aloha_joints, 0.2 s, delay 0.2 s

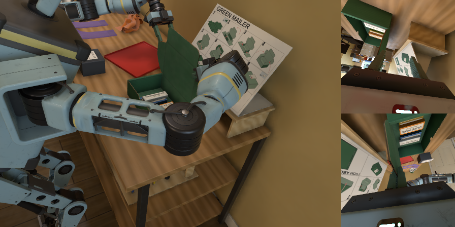R joints 119 46 -85 81 133 -68 -62, 586 -159 220, 0 77 -64, -100 -1 0, 2. L joints 104 34 -56 67 109 -82 -53, 639 162 210, 5 -74 -68, 99 10 -4, 66. Torso joints 387. Base. Camera 37 -819 747, 44 62 -65, 87 -48 12
[1.822, 0.598, -0.979, 1.174, 1.895, -1.440, -0.933, 0.60, 2.084, 0.805, -1.490, 1.420, 2.314, -1.182, -1.082, 0.02, 0.387, 0.000, 0.000, 0.000]

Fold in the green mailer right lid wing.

[1.804, 0.530, -1.007, 1.082, 1.931, -1.426, -1.085, 0.60, 2.084, 0.805, -1.490, 1.420, 2.315, -1.184, -1.082, 0.00, 0.387, 0.000, 0.000, 0.000]
